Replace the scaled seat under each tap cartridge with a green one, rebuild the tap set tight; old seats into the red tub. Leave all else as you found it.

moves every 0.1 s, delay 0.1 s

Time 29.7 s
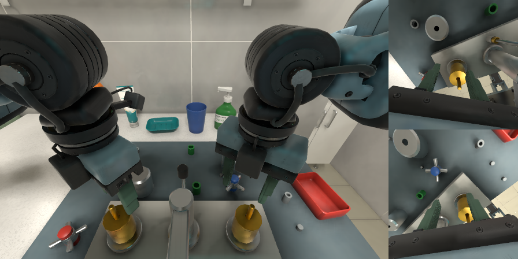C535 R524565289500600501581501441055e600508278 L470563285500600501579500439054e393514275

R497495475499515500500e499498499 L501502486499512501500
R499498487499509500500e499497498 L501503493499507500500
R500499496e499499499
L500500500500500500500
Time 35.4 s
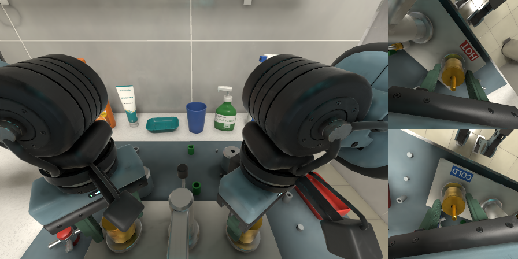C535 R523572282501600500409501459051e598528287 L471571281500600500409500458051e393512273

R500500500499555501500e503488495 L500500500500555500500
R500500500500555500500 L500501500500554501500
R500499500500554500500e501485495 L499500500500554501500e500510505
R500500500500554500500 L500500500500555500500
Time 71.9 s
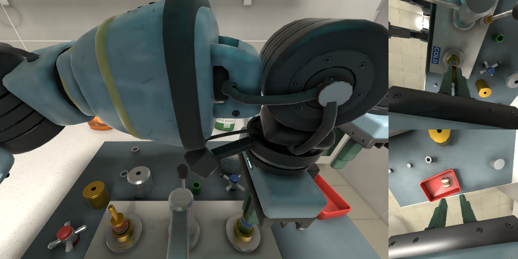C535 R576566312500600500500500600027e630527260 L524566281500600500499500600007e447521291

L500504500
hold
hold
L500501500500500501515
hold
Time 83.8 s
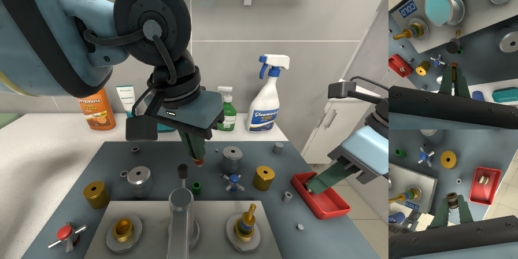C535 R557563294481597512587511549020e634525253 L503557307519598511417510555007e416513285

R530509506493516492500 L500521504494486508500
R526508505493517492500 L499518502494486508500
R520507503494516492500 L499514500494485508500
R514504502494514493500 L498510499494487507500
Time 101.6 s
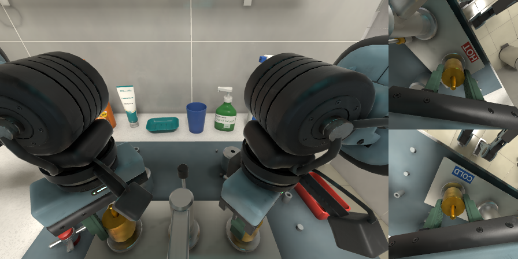C535 R523571282500600501414500449040e599524285 L471571281500600500415500448040e393517276

R500501500499554500500 L500501501500554500500e500512505
R500501499499553500500 L500501501500554500500
R500501499499553500500e500487495 L500501501501554500500
R499501499499554501500 L500501501501555500500
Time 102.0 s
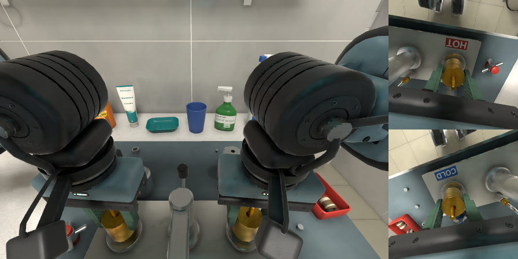C535 R523571282500600501404500528040e600518283 L471570281500600500404500526040e393522278

R499501499499554501500e500485493 L500501501501555500500
R499501499499553501500 L500501502501554500500
R499501500499553501500 L500501501501554500500e502510504
R498501500499553501500 L500501501501554500500
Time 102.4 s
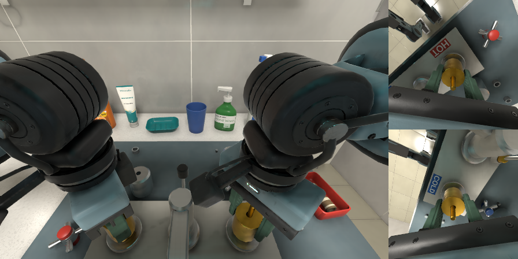C535 R523571282501600500455500589040e599512280 L471570281500600499454501589040e393528280

R498501500500553501500e499484492 L500501501501553500500
R498501500500553501500 L500501501501553500500
R498501500500554501500e498484491 L500501501501554500500e503510504
R498501500500554501500 L500501501501554500500
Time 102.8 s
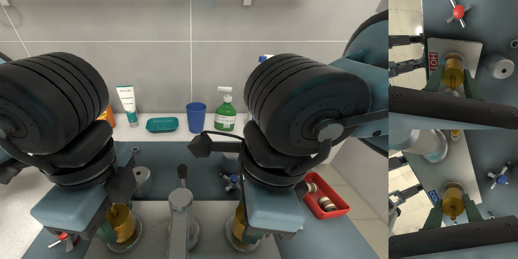C535 R523571281501600500533500594040e598505277 L470571281500600499532501595040e394533282

R498501500500553501500 L500501501501554500500
R498501500500553501500e496483490 L500501501501553500500e503510504
R498501501500552501500e497491494 L500500501501552500500
R498501501500551501500 L500500501501552500500e499497500
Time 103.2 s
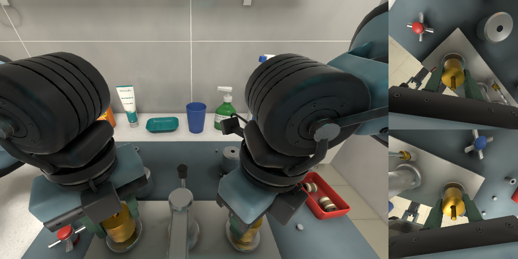C535 R523571281501600500591500540040e597499273 L471571281500600499591500542040e396538284

R498501501500551501500e500500500 L500500501501551500500
R499501501500551501500e500501501 L499500501501551500500e501504501
R499501501500551501500e501502501 L499500501501551500500e499498499
R499500501501551501500e501501500 L499500501501550500500e498497499
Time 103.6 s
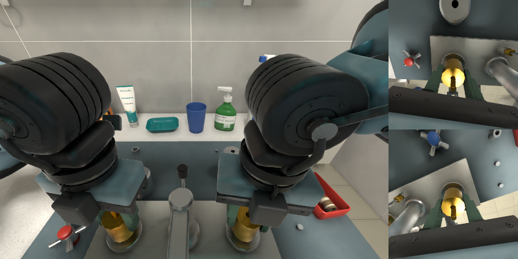C535 R523571281500600499594499465040e597498273 L471571281500600500594500465040e396537284

R499500501501541501500e502504502 L499500501501540500500e498497499
R499501501500526500511e503508505 L499500501500526500511e497493497
R499501501500513500500 L499500501500514500500
R499501501501505501500
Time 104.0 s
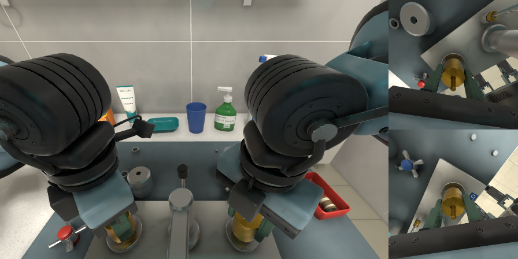C535 R523571281500600499563499423047e597500274 L471571282500600499564500423051e395535283

R500500500
R501500499500499500500 Le498495498
R500500500500483500500e503513508 L500500499500483500500e496483494
R500499500500461500500 L500500500500461500500e494478492
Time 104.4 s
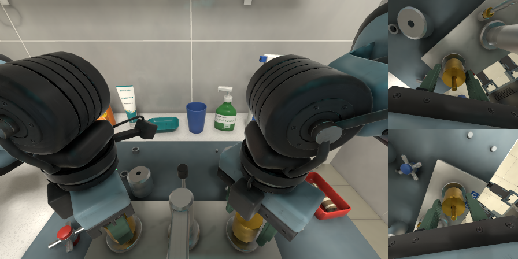C535 R523571281500600500565500424051e598502275 L471570282500600500565500424051e394532282

R500500500500449500500 L501500500500449500500
R500500500500446500500 L500500500500446500500
R500500501500445500500 L500500500500445499500e497487494
R500500500501445500500 L500500500500445499500
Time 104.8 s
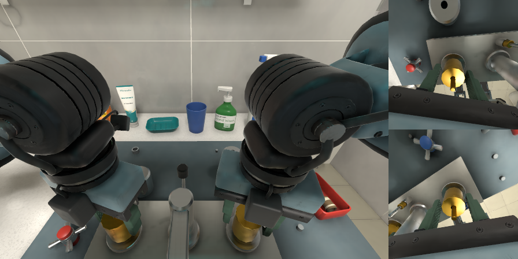C535 R523571281500600500599500490051e599511280 L471571282500600500600500490051e393525279

R500500500501445500500e501513506 L500500499500445500500
R501501500500446500500 L500500499500445500500
R500500500500447500500 L500500500500446500500
R500500500501447500500e499513506 L500500500500447500500
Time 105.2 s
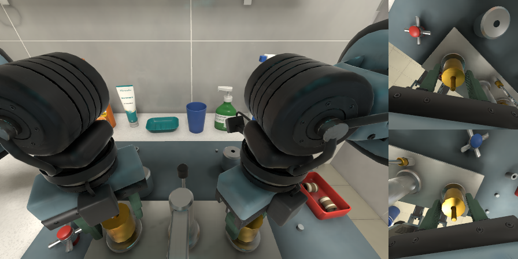C535 R523571281500600500575500566051e600517283 L471571281500600500574500568051e393521277

R500500500501447500500 L500500500500447500500
R500500500500446500500 L501500500500447499500
R500501500500445500500e497512505 L500500500500446499500
R500500500500445500500 L500500500500445500500
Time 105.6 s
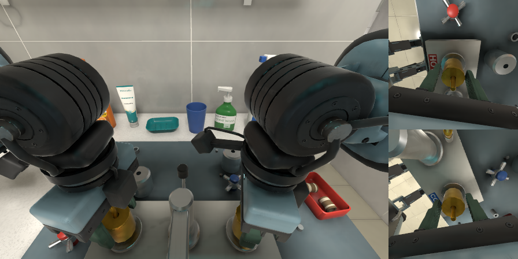C535 R523571281500600500503500600051e599523285 L471571282500600500502500600051e393516275

R500500500501446500500 L500500500500445500500e502485493
R500500500501446500500 L501500500500446500500
R501500500500445500500e497512504 L500499500500446500500
R500500500500445500500 L500500500500445500500
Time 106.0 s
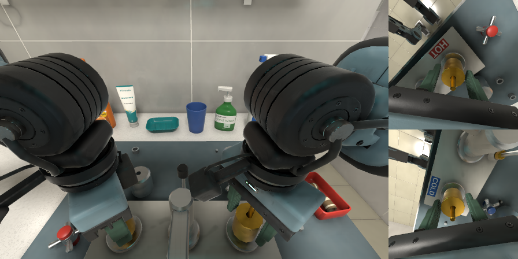C535 R523571281500600500428500569051e599529287 L471571282500600500427500569051e393510273

R500500500501446500500 L500500500500445500500e502485492
R500501500501446500500e496512504 L500500499500445500500
R500500500500445500500 L500499499500445500500
R500500500500445499500e498509503 L500500500500446499500
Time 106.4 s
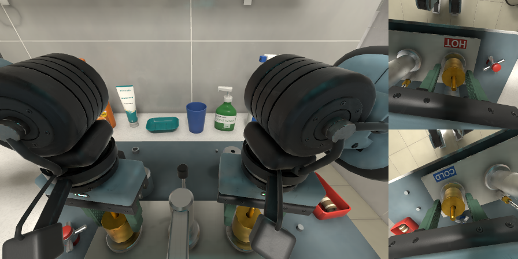C535 R523572282500600500400500493051e597535289 L471571282500600500400500491051e395504269

R500501500501455500500e498504501 L500501500500456499500
R500500500501471500500e501494499 L500500500500471500500e501500500
R500499500500485500500 L501499500499485500500
hold
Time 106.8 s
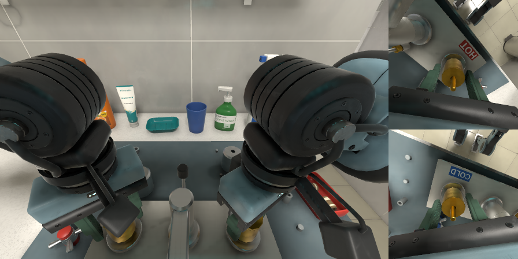C535 R523571282500600501420500440051e597534289 L471571282500600500421500439051e395502268

hold
R500500500500500500480 L499500500500500500480
hold
hold
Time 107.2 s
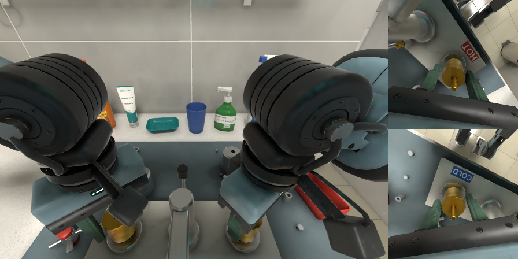C535 R523572282500600500422500438043e597535289 L470571282500600500422500437041e395503268

hold
R501500500500501500500
R501500500500515500500e502493498 L501500500501515500500e497517510
R500500500500537500500 L500500500501537500500e494535519
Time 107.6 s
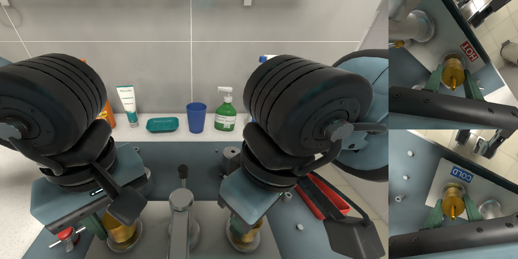C535 R523572281500600500416500445040e598534289 L471571282500600500417500444040e394505270

R500500500500551500500 L500500501500550500500
R500500500499554500500 L500500501500554500500
R500500500499555500500e503485495 L500500501500555500500
R500500500499555500500 L500500501501555500500
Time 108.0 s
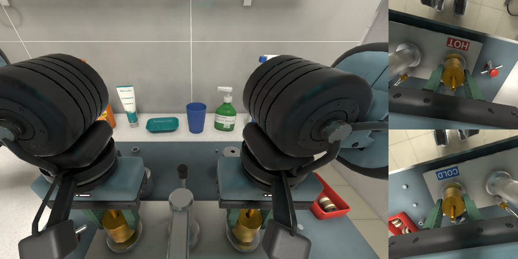C535 R523572282500600500402500522040e599528287 L470571281500600499402500521040e393516275

R500500500499555500500 L500500501501555500500
R500500500499554500500e502487495 L500500501500555500500e501511505
R499500500499554500500 L500500501500554500500e501504502
R499500500499553500500 L500500501501553500500
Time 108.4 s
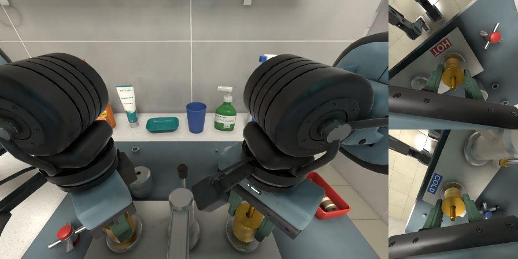C535 R523571282500600500441500581040e599523285 L471571281500600500441500580040e393520277

R499500500499553501500 L500500501501553500500e501509504
R499500500499554501500 L500500501501554500500
R499500500500554500500e500486494 L500500501501555500500e502510505
R499500500500555500500 L500500501501555500500
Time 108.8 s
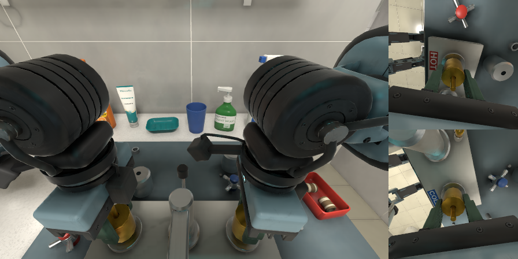C535 R523572281500600500529500596040e600516282 L471571281500600499528500596040e393525279

R499500500499555501500e499486493 L500500501501555500500
R499500500499554501500 L500500501501554500500
R499500500500555501500e499484492 L500500501501554500500e502509503
R499499500500555501500 L500499501500555500500
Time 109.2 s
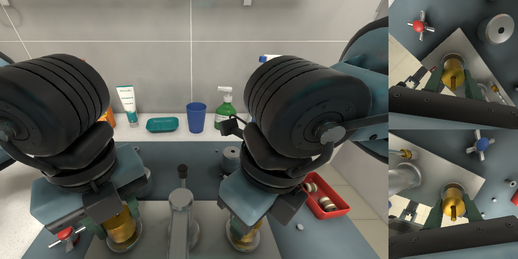C535 R523572281501600500590499543040e599509279 L471571281500600500590500544040e394531281

R499499501500554501500 L500499501500555500500
R499499501500554501500e497483490 L500499501500555500500e503510504
R499499500500555501500 L499499501501555500500
R499499500500555501500 L499499501501555500500
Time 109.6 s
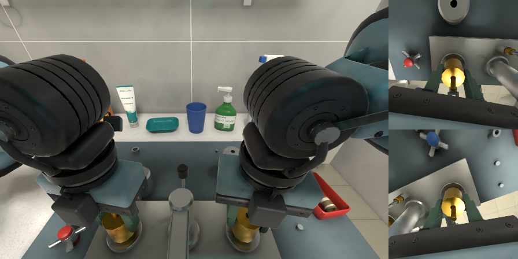C535 R523572281501600500592499462040e598502275 L471571281500600500593500463040e395536283

R499499500500546501500 L499499501500546501500e502504502
R499499500500531501500e500498498 L499499501500530501500e499493498
R499499500500517501500 L499499501501516500500e499491497
Re502504502
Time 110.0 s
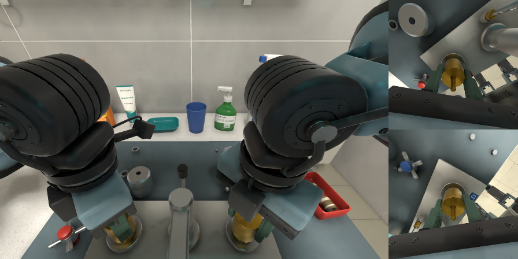C535 R523572281500600500562499422040e597500274 L471571281500600500563499423040e395536283

hold
L499499501500500501500
hold
hold
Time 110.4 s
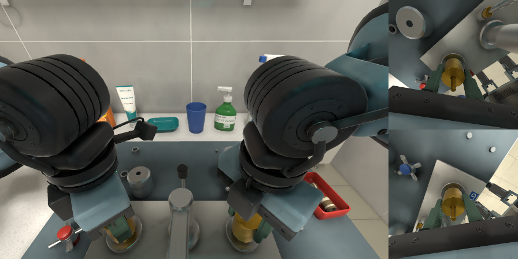C535 R523572281500600500562499421040e597501274 L471571281500600499562500422040e395536283

R499499500500500501511 L499499501501499500511
hold
hold
hold
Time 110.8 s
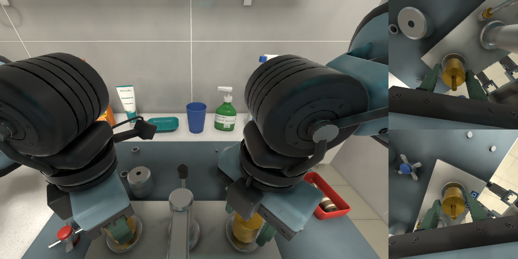C535 R523571281500600500562500421051e598501274 L471571282500600500563500422051e395535283

R501500500500487500500e502509505 L501500500500488500500e497486496
R501500500501465500500 L500500500500466500500e494477492
R500500500501451500500 L500500500500450500500
R500500500500446500500 L500500499499446499500e498488495
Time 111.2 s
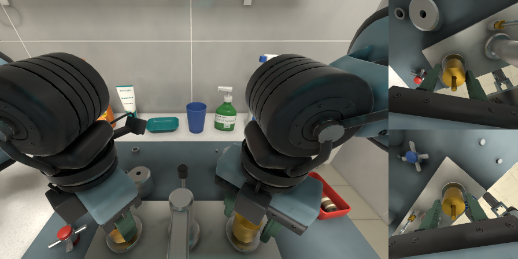C535 R523571281500600500590500456051e599506277 L471571282500600500590501457051e394529281

R500501501500445500500 L500500500500445499500
R500501501500445500500 L500500500500445500500e498487495
R500500500500446500500 L500500499500445500500
R500500500501446500500 L500499499500445499500e499487494
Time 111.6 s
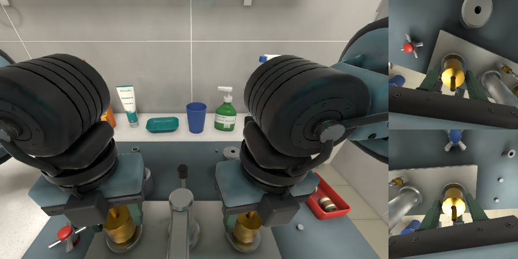C535 R523571281500600500593500537051e600514281 L471571281499600500593500538051e393523279

R500500500501446500500 L500500500500446499500
R500500500500447500500e500512505 L500500500500447500500
R500500500500447500500 L500500500500448500500
R500500500501446500500 L501500500500447499500
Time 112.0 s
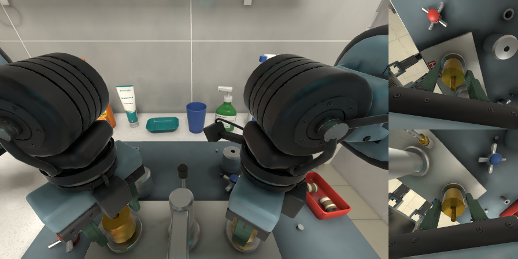C535 R523571281500600500537500593051e600519284 L471571281500600500536500593051e393519276

R500500500501446500500e499512505 L500500500500445499500
R500500500500445500500 L500500500500445500500
R500500500500445500500 L500500500500446500500
R501501500500446500500e498512504 L501500500500446500500e501487494
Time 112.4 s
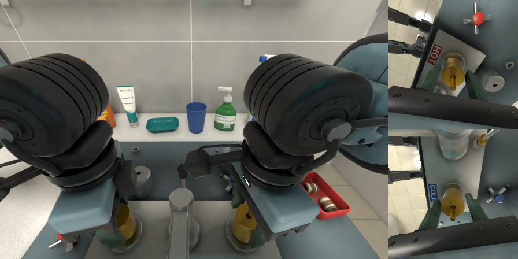C535 R523571281500600500456500590051e599526286 L471571282500600500456500590051e393514275

R501500500501446500500 L500500500500445499500
R500500500501445500500 L500499499500445499500e501486492
R500500500500445499500 L500499499499445500500
R500500500500445499500 L500500500499445500500e504484492
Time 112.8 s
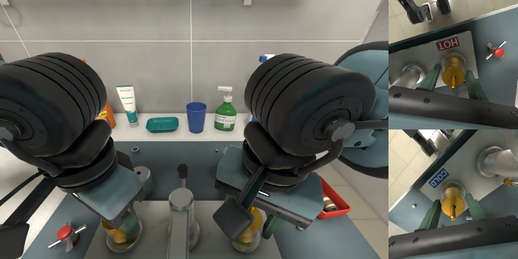C535 R523571281500600500404500528051e598531288 L471571281500600500404500527051e394508271

R500500500500445500500 L500501501500445500500
R500500500501446500500e499509503 L500500500500446500500
R500500500501453500500 L500500499500453500500
R500500500500468500500e501496499 L500499500500468500500e501498499
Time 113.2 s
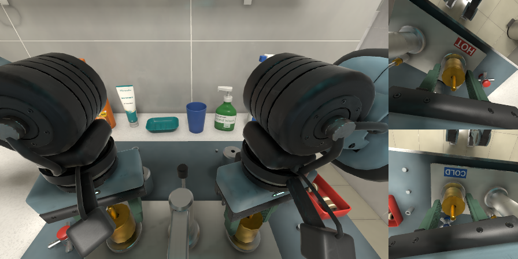C535 R523571281500600500413500451051e597536289 L471570281500600500413500450051e395502268

R500500500500482500500e503490497 L500500500500483500500
R500500500500493500500 L500500500500493500500e499504503
hold
hold
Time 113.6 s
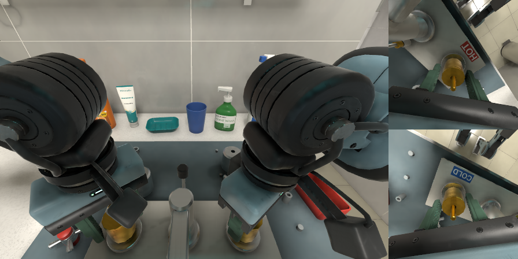C535 R523571281500600500421500438051e598534289 L471571281500600500422500437051e395504269

R500500500500500500480 L500500500500500500480
hold
hold
hold
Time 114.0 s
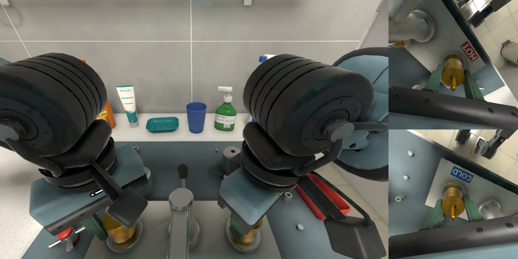C535 R523571281500600500422500438040e597534289 L471571281500600500422500437040e395504269

R500500500500511500500 L500500500500511500500e498507504
R500500500500533500500 L500500501500533500500
R500500500500548500500e503487496 L500500501500549500500
R500500500499553500500 L500500501500554500500
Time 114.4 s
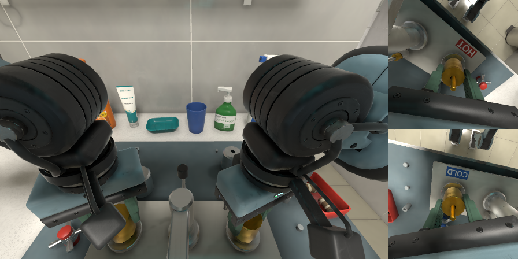C535 R523571281500600500403500476040e598531288 L471571281500600500403500476040e394508271

R500500500499555500500 L500500501500554500500
R500500500499555500500e502487495 L500500501500555500500e499513507
R500500500499555500500 L500500501501555500500
R500500500499555500500 L501500501501555500500
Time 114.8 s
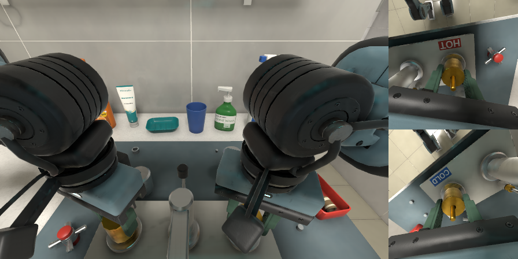C535 R523571281500600500417500556040e599525286 L470571281500600500417500555040e393515275

R499500500499555501500e502486495 L501500501500555500500e500512506
R499500500499555501500 L501500501500555500500
R499500500499555501500 L501500501500555500500
R499500500499555501500e501486494 L501500501500555500500e501511505
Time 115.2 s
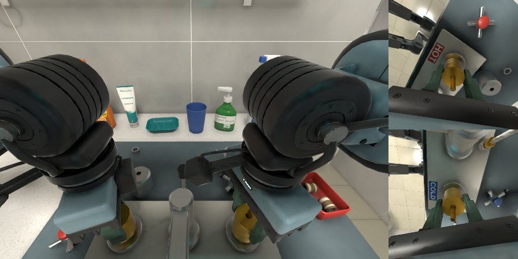C535 R523572281501600500486500599040e599520284 L470571281500600500485500599040e393521278

R499500500500554501500 L501499501500554500500
R499499500500554501500 L501499501500554500500
R499499500500555501500e500485493 L501499501500555500500e501512504
R499499500500555501500 L500499501500555500500
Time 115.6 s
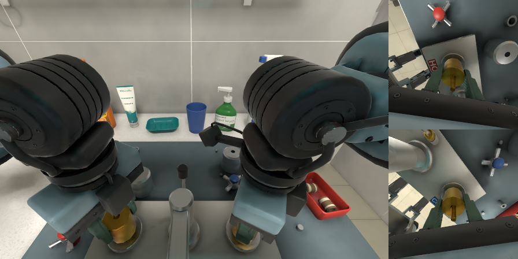C535 R523572281501600500564499577040e599513281 L471571281500600500563500578040e393526279

R499499500500554501500e499484492 L500499500500555500500
R499499500500554501500 L500499500500555500500
R499499500500555501500 L500499500500555500500e502511504
R499499500500555501500e498483490 L500499500500555500500
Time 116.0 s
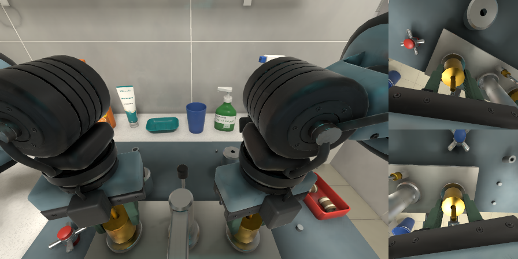C535 R523572281501600500600499505040e598506277 L471571281500600500600500506040e394531281

R499499500500555501500 L500499500500555500500
R499499500500555501500 L499499500500554500500e504511504
R499499500500547501500 L499499501500547500500e501504501
R499499500501532501500e500497497 L499499501500532500500e499495499
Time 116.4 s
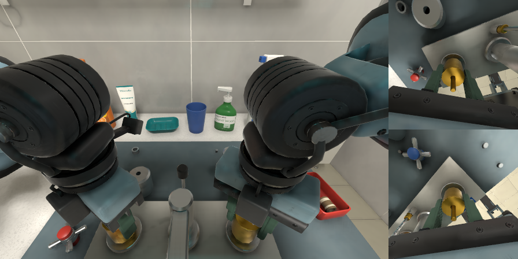C535 R523572281501600499574499432040e597499273 L471571281500600500574499433040e395535283

R499499500501518501511 L499499501501518500511e497492497
Re502504502
hold
R501500500500500500500
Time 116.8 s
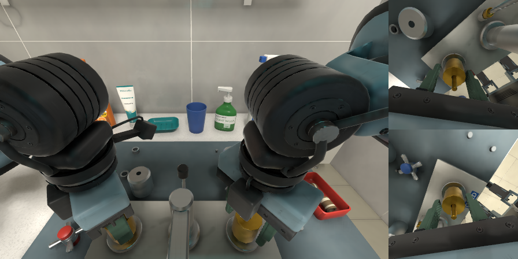C535 R523571281500600500562500421051e598501274 L471571282500600501563500422051e395534282

R501500500500490500500e502509505 L500500499499490500500
R500500500500468500500 L500500499499468500500
R500501500500451500500 L500500500500451500500e498488496
R500500501500446500500 L500500500500446500500
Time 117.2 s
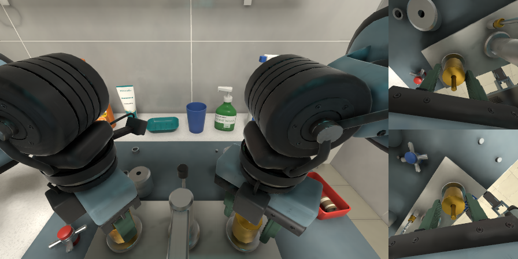C535 R523571281500600500589500454051e599506277 L471571281500600500589500455051e394531281

R500500500500445500500 L500500500500445500500e498486495
R500500500500445500500 L500500500500445500500
R501500500500445500500e502513506 L500499500500445499500
R500500501501446500500 L500500500500446499500
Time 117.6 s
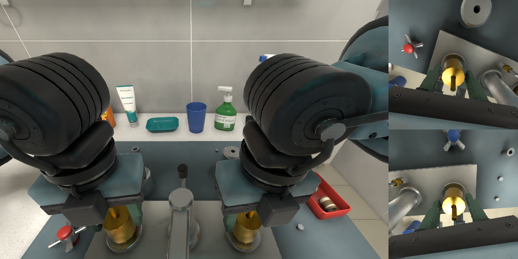C535 R523571281500600500594500535051e600513281 L471571282500600500593500536051e393525279

R500500500501446500500 L500500500500446500500e499487495
R500500500500445500500 L501500500500445500500
R500500500500445500500e500514506 L501500500500445500500
R500501500500446500500 L500500500500445499500
